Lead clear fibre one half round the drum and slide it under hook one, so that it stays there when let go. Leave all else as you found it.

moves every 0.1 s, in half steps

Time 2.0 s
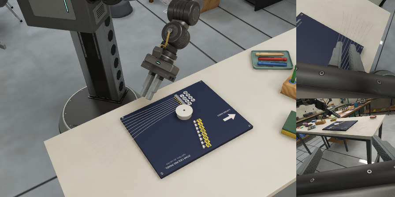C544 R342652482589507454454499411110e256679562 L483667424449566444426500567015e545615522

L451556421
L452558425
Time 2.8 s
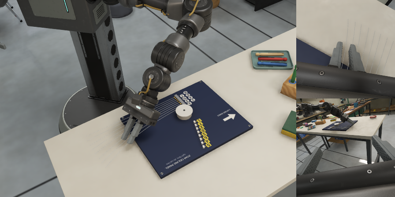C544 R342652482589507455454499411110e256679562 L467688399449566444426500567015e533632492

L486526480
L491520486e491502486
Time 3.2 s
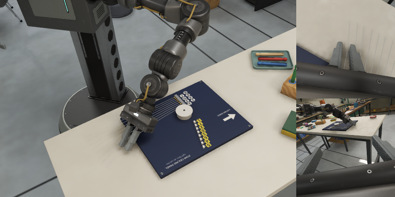C544 R342652482589507455454499411110e256679562 L465692396450566444426500567015e531634489

hold
hold
L500500500
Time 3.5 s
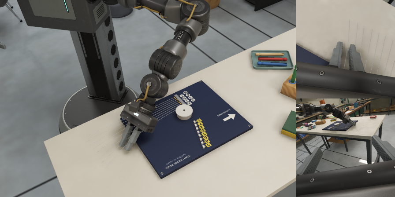C544 R342652482589507455455499411110e256679562 L465692396450566444426500567015e531634489

L500500500500500500497
hold
hold
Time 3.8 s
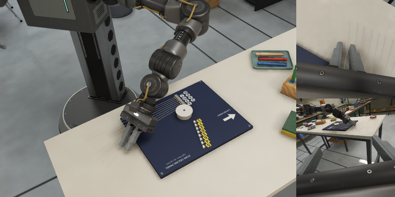C544 R342652482589507455455499411110e256679562 L465692396450566444426500567012e531634489

L500500500500500500497
hold
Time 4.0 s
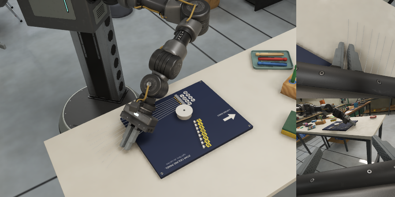C544 R342652482589507455455499411110e256679562 L466692396450566444426500567009e531634489

L500500500500500500497
hold
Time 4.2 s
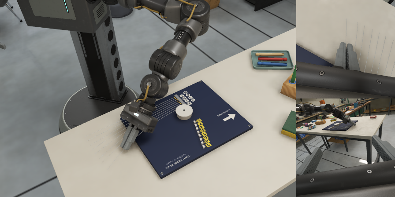C544 R342652482589507455455499411110e256679562 L466692396450566444426500567002e531634489

L499500502500500500497
L507494494499498502500
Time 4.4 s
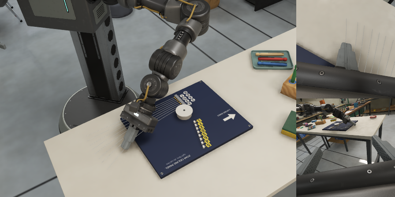C544 R342652482589507455455499411110e256679562 L465692396450566444426500567000e531634489

L517484483497494503500
L528478472495490502500
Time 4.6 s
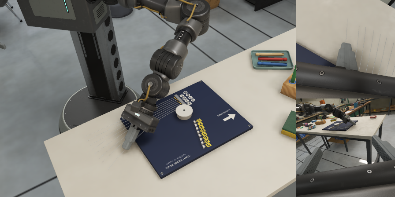C544 R342652482589507455455499411110e256679562 L467690395450564442424500565000e531633489

L536478467495488502500
L532482474497488503500
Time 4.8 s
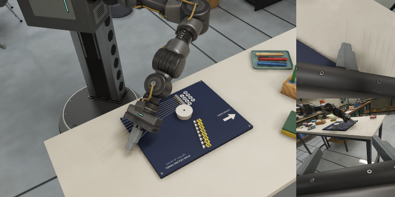C544 R342652482589507455455499411110e256679562 L471688392452563439422500562000e531633489

L516490487
hold
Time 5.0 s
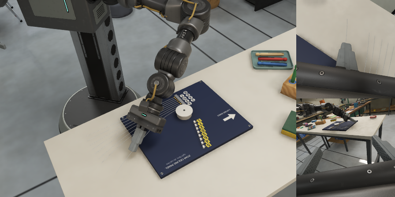C544 R342652482589507455455499411110e256679562 L473687390453562437420500560000e531633489

hold
hold
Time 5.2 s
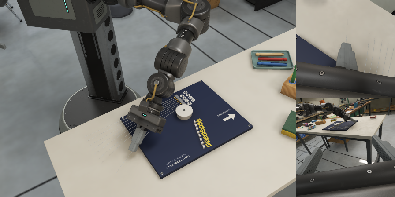C544 R342652482589507455455499411110e256679562 L473687390453562437420500560000e531633489

L527496480497490501500
L558490460494480504500
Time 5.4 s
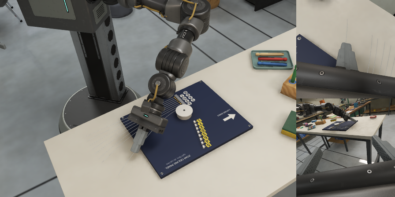C544 R342652482589507455455499411110e256679562 L476686387456561434417500556000e531633489

L585490454492472505500
L595494455492470503500
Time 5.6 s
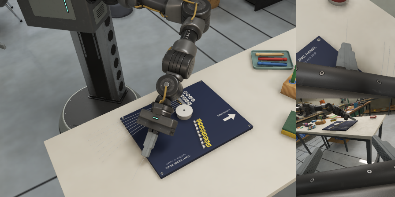C544 R342652482589507455455499411110e256679562 L485685382462558428412500547000e532633490

L605496462492466503500
L610496470492464503500
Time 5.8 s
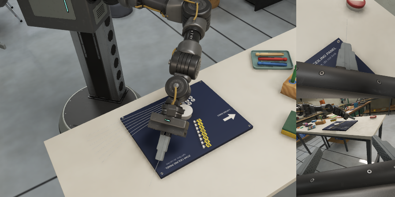C544 R342652482589507455455499411110e256679562 L496685378470556423407500536000e532633491

L614496484490464503500
L613496497493464502500
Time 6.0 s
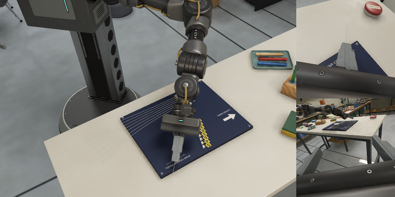C544 R342652482589507455455499411110e256679562 L508685377480553418403500524000e534633493

L613498512496462500500
L610498521496462499500
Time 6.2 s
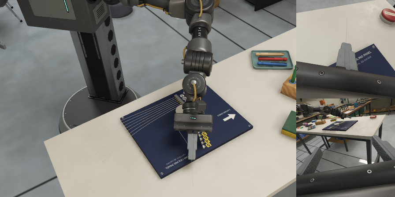C544 R342652482589507455455499411110e256679562 L520685378491553415401500511000e536631496

L605500534498464499500
L600500546500464500500
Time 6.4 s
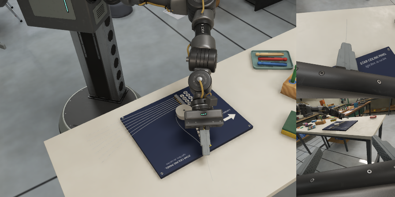C544 R342652482589507455455499411110e256679562 L531685382502552415400500498000e538629500

L594498556500462500500
L584500565500462500500
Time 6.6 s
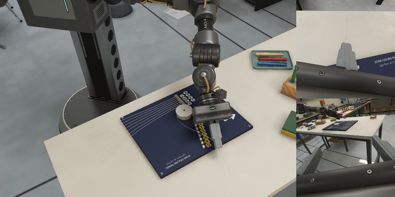C544 R342652482589507455455499411110e256679562 L540684388513552416401500484000e540626504

L575500572500464500500
L562500578501464498500
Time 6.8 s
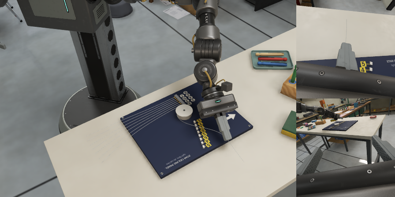C544 R342652482589507455455499411110e256679562 L548685395524552418404500472000e542623509

L546500574501468498500e513472539
L533502569498470499500e510480536
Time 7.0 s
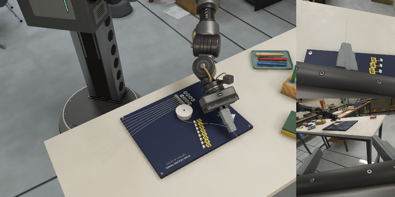C544 R342652482589507455455499411110e256679562 L552685403533552421408500461000e543619513

L524506561496476499500
L516510553497480497500
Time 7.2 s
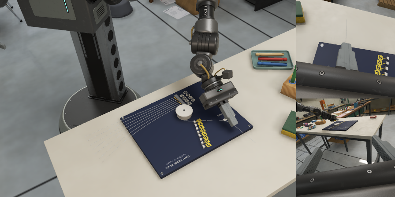C544 R342652482589507455455499411110e256679561 L555685409540550424412500453000e544618516

L509512542495482496500
L506514534493486495500
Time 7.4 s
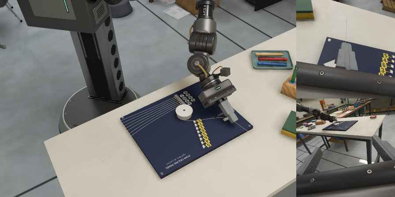C544 R342652482589507455455499411110e256679561 L555686413546548425415500448000e544617517

L502514533493486495500
L500510532495488496500
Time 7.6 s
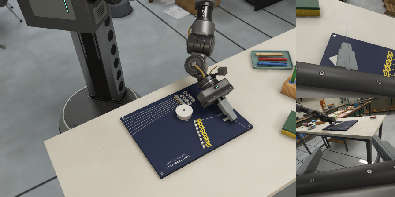C544 R342652482589507455455499411110e256679561 L556688417550546426417500444000e544616518

L498506532496488499500
L496502533498488499500
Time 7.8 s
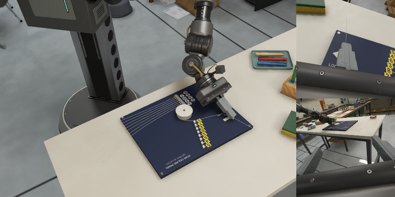C544 R342652482589507455455499411110e256679561 L556688420553545428420500441000e544616518

L492500531500488500500
L491500529500492500500
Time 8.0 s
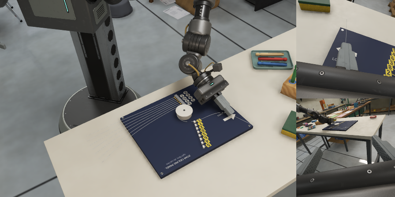C544 R342652482589507455455499411110e256679561 L555688423556545430422500437000e545615519

L487500527
L488502525499498497500
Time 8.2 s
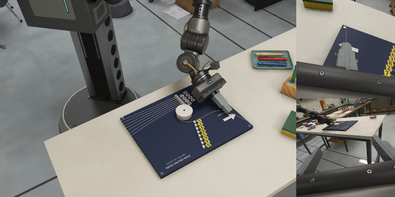C544 R342652482589507455455499411110e256679561 L554688426557544430423500437000e545614520

L492500516
L496500505500500500500
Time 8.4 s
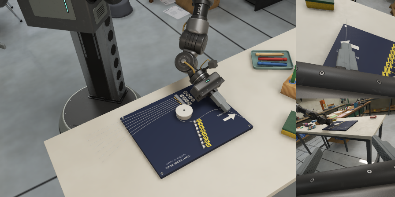C544 R342652482589507455455499411110e256679561 L553688428557543431423500436000e545614520

hold
L500500500
hold
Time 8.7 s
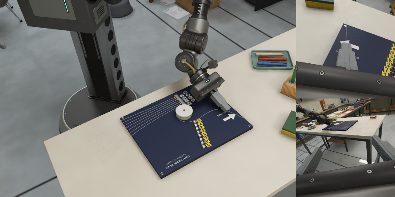C544 R342652482589507455455499411110e256679561 L553688428557544430423500437000e545614520

L501502496500496500500
L506502490500490500500
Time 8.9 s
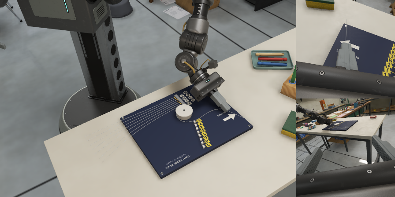C544 R342652482589507455455499411110e256679561 L553689428558544431423500436000e545614520

L510500480500482500500
L513498471500476500500
